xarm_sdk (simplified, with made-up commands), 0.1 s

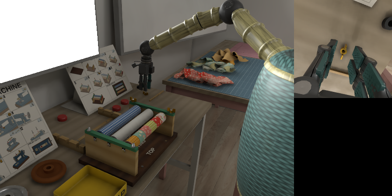R 879 -366 795, 0 0 -100, 14 -99 0, 34. Base. Camera 19 851 1394, 52 -75 -41, -81 -59 4
arm.set_servo_cartesian([879.3, -365.7, 795.5, -179.8, -0.1, 8.3])
arm.set_gripper_position(255)
base.move(0.0, 0.0, 0.0)

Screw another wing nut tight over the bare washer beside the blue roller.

arm.set_servo_cartesian([879.7, -366.1, 793.4, -179.7, -0.1, 8.0])
arm.set_gripper_position(194)
